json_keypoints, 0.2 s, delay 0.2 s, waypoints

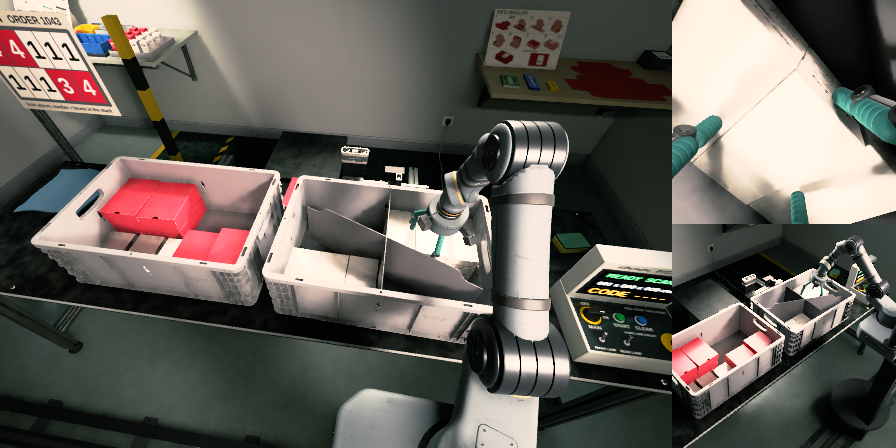R 645 -4 130, 26 0 -97, -97 1 -26, 122. Base. Head 10 49. Camera 15 183 871, 65 11 -75, 17 -98 0
{"arm": {"points": [613.9, -4.5, 245.6, 713.1, -5.1, 147.7, 576.0, -3.9, 111.4]}, "base": [0.0, 0.0, 0.000], "head": [0.175, 0.848]}

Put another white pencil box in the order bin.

{"arm": {"points": [635.5, -4.2, 254.0, 722.4, -3.7, 145.6, 583.8, -4.0, 125.1]}, "base": [0.0, -0.3, 0.000]}
